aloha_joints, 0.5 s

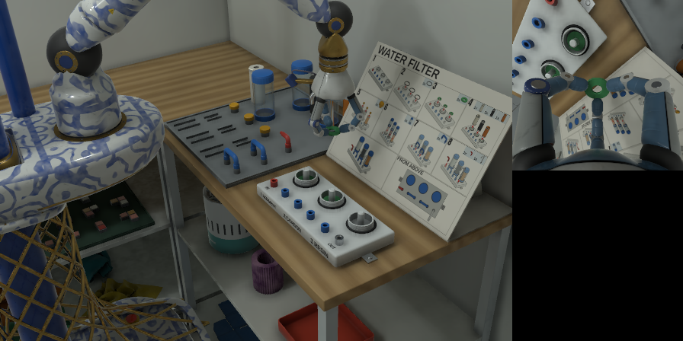R joints 32 44 4 84 -3 52 -44, 529 -260 138, 0 1 -100, 95 30 0, 31, tips 0 -24 133, 20 11 132, -20 11 132. Torso joints 584. Base. Camera -135 -1278 782, 36 77 -52, 89 -45 -6
[0.555, 0.773, 0.071, 1.462, -0.056, 0.916, -0.771, 0.21, 0.000, -0.024, 0.133, 0.020, 0.011, 0.132, -0.020, 0.011, 0.132, 0.584, 0.000, 0.000, 0.000]

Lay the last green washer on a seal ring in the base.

[0.759, 0.932, 0.063, 1.256, -0.061, 0.961, -0.987, 0.11, 0.000, -0.020, 0.131, 0.017, 0.008, 0.131, -0.016, 0.009, 0.130, 0.584, 0.000, 0.000, 0.000]
